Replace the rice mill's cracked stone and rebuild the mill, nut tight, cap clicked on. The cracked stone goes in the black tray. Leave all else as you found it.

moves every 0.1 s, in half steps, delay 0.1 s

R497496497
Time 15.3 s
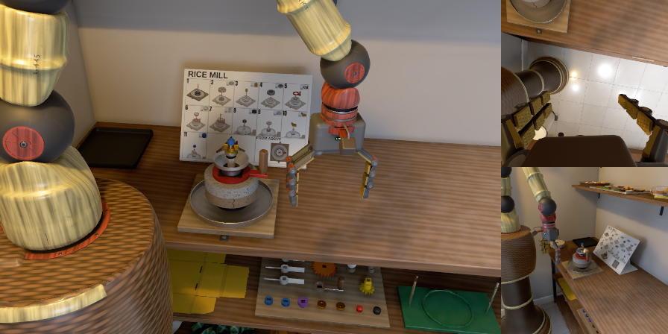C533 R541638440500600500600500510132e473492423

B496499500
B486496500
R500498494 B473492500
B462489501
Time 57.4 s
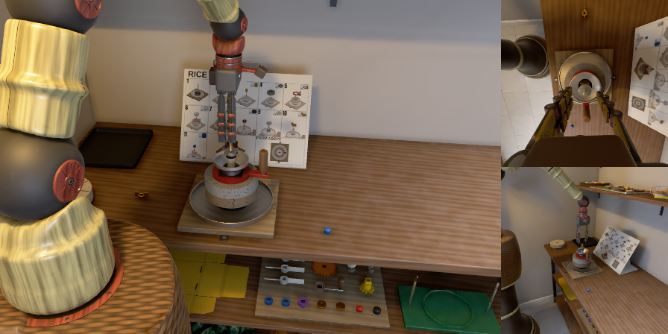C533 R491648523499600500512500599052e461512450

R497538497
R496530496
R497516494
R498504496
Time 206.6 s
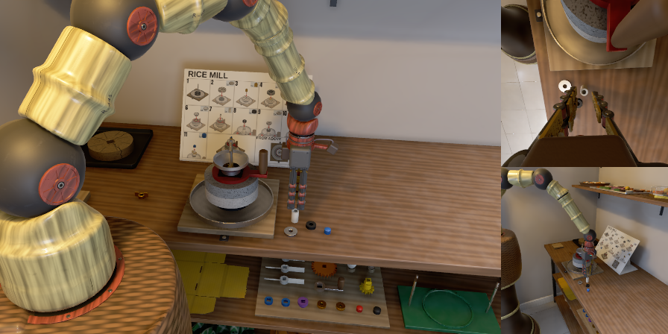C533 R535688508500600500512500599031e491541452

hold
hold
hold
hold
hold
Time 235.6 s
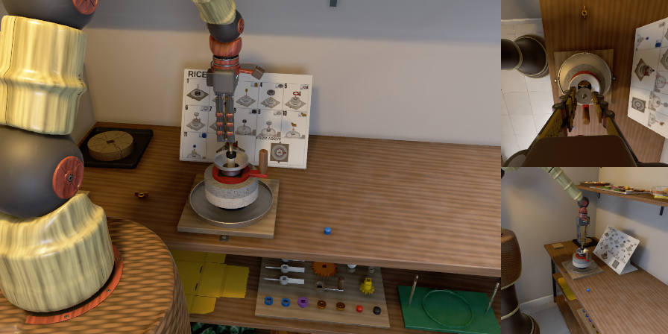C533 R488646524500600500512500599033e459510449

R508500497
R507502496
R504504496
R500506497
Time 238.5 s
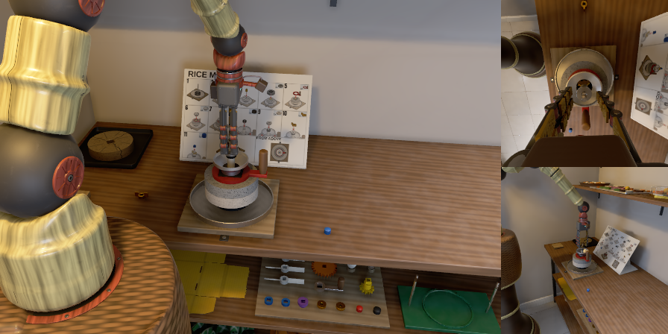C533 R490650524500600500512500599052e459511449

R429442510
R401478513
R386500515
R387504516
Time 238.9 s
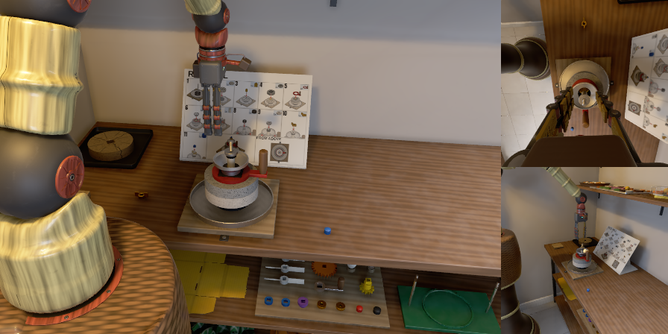C533 R474641527501600500512500599048e450506448

R389504515
R391508512
R393520514
R397536512
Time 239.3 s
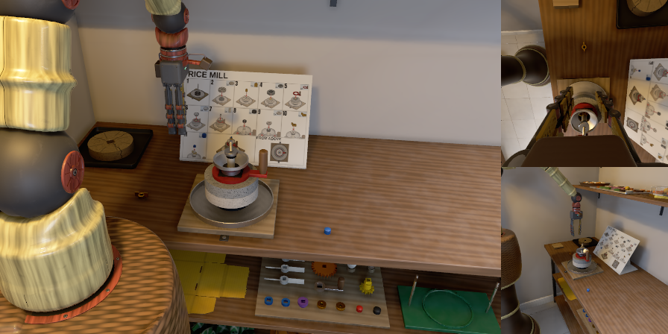C533 R451643530501600500512500599048e439507451

R407554513
R418568513
R434584508
R448594505
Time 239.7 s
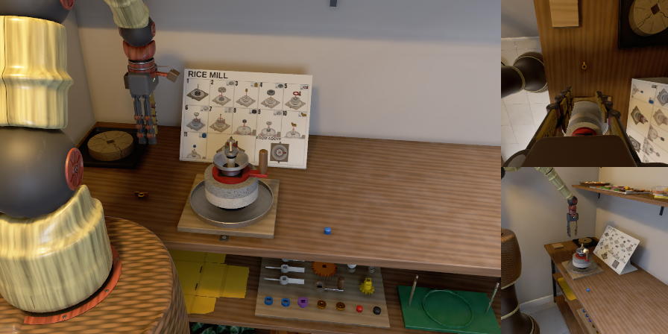C533 R433654533501600499512501599048e432513456

R463602501
R475604501
R487604499
R496596499
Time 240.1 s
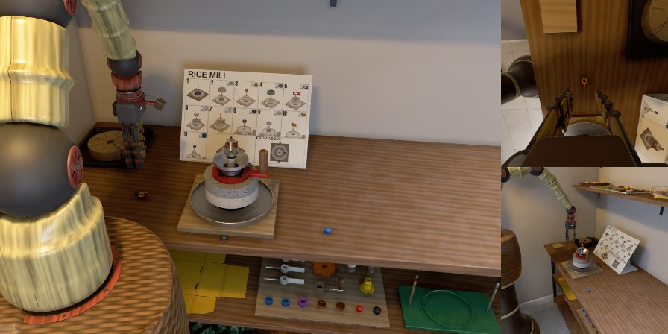C533 R424678535501600499512501599048e426531467

R500576497
R503550497
R504522498
hold
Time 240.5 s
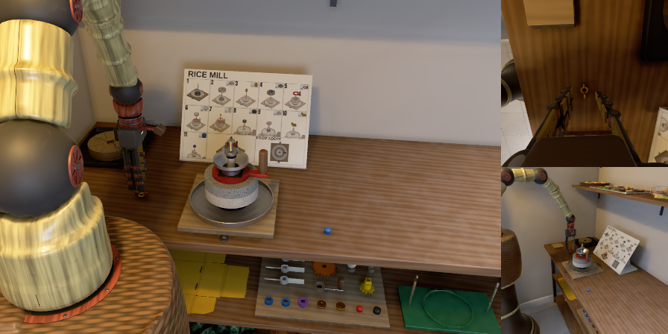C533 R423692535500600499512501599048e426539471

hold
hold
hold
hold
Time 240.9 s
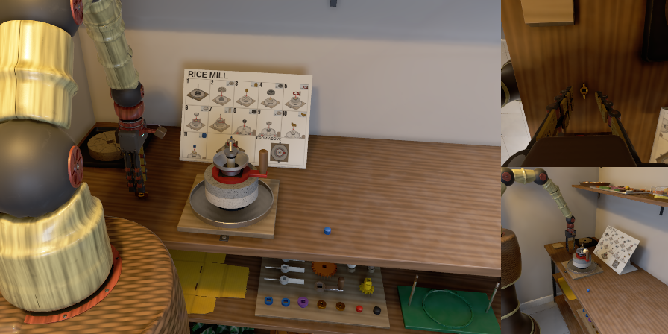C533 R423693535500600500512500599048e426539471

hold
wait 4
R503496497
R504496498
hold
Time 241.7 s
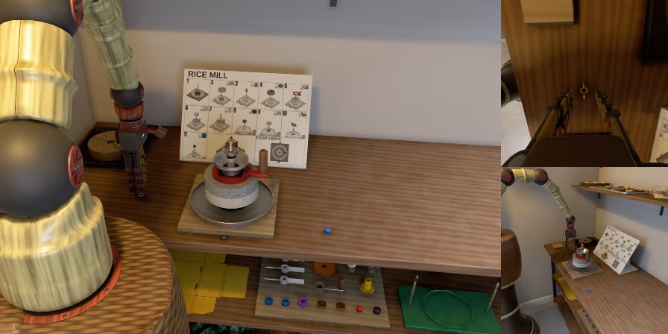C533 R424693535500600500512500599048e427539471

R501498499
hold
R500500497
R500510497
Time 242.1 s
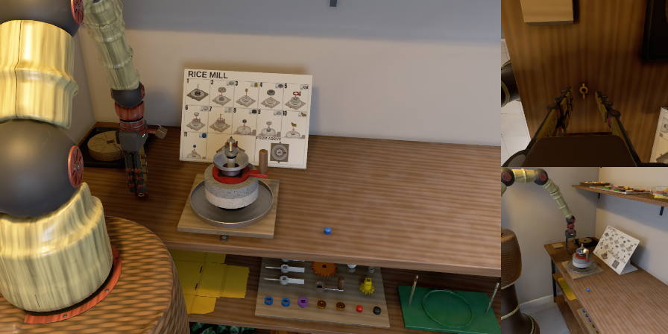C533 R424693535500600500512500599048e427540471

R500524497500502500500
R500530497
R500528497
R500524497
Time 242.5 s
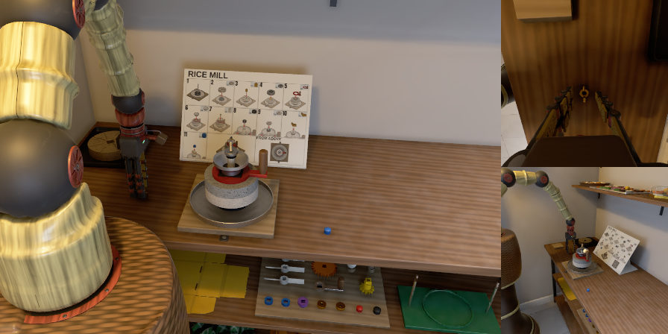C533 R423699535500600499513500599048e426544473

R501520496
R503510497
hold
hold
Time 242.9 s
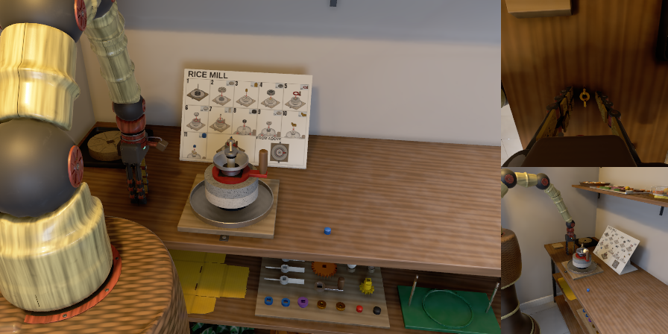C533 R423702535500600500513500599048e426547474

R500496497501500501460
R500498497501500501460
R501498499500500500460
hold
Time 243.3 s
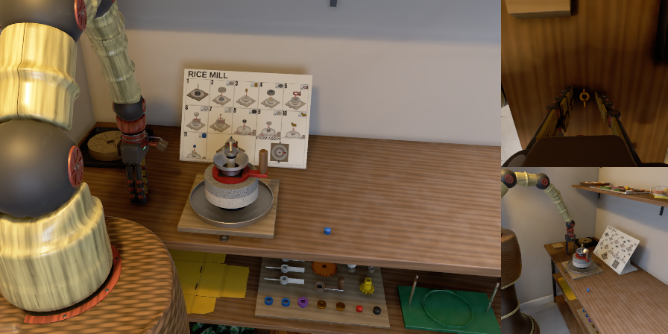C533 R423702534500600500513500599048e426547474

R501496499
R500496497500500500460
R500496497500500500460
hold
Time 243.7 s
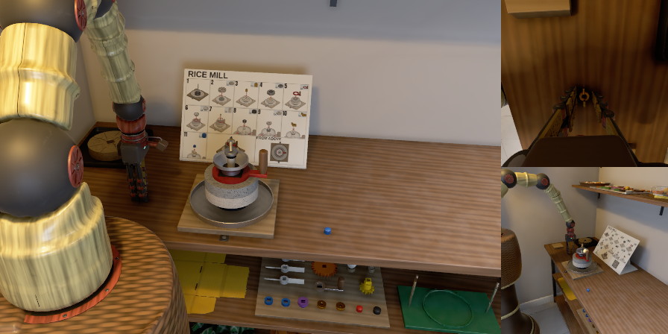C533 R423702535500600500513500599024e426547474

hold
hold
hold
hold
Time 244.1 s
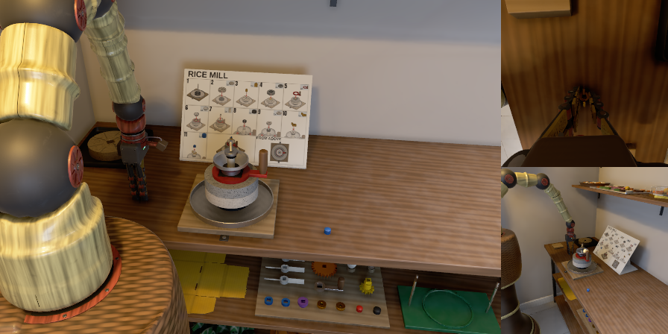C533 R423702535500600500513500599018e426547474

hold
hold
R501474499
R501448499
R504418498
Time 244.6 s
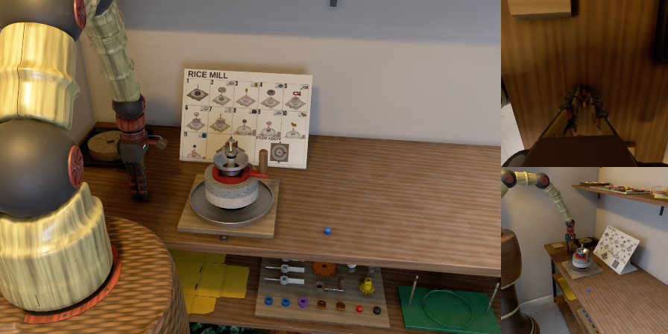C533 R423698535500600500513500599018e426543473

R507402496
R510392498
R513392498
R520392497500502500500
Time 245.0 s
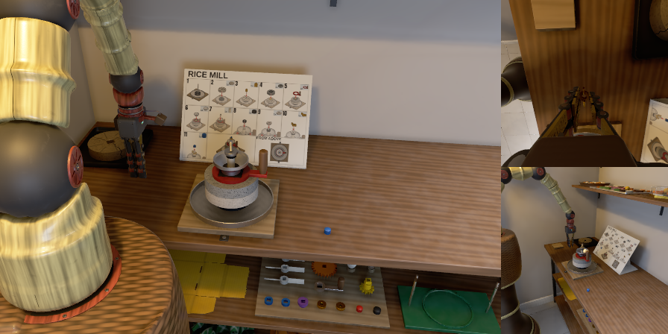C533 R425677534500600501513499599018e428527465

R527392495
R537396494497504500500
R547402492497504500500
R561410492497506500500
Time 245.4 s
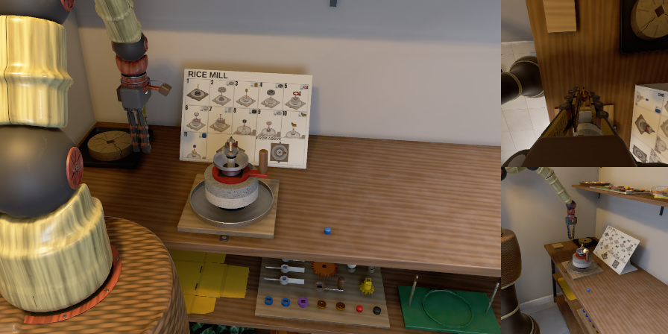C533 R432656533500600501515499599018e432514456

R573420490499506499500
R586438485499506499500
R597454485500508500500
R604472484500510500500
